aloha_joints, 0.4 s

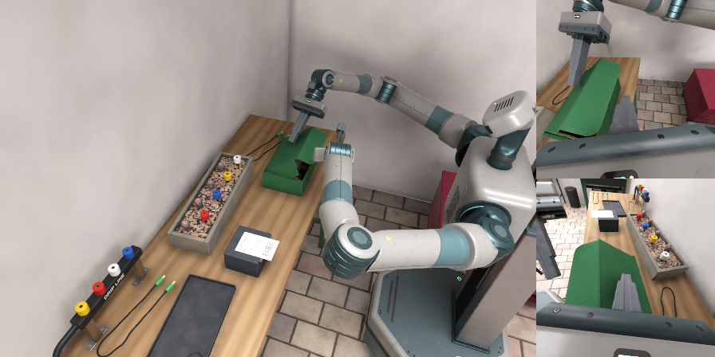R joints 92 39 -71 88 -69 64 -25, 709 -72 948, 21 73 -64, 96 -28 0, 0. L joints 111 40 -95 119 -78 38 8, 557 -30 942, 22 -75 -62, -96 -28 0, 0. Torso joints 458. Base. Camera 383 1037 1769, 27 -70 -66, -94 -35 -1
[1.936, 0.695, -1.655, 2.077, -1.363, 0.669, 0.132, 0.00, 1.614, 0.672, -1.240, 1.540, -1.203, 1.124, -0.434, 0.00, 0.458, 0.000, 0.000, 0.000]

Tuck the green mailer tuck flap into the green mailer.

[1.910, 0.674, -1.629, 2.044, -1.303, 0.683, 0.040, 0.00, 1.613, 0.672, -1.242, 1.540, -1.205, 1.125, -0.435, 0.00, 0.458, 0.000, 0.000, 0.000]
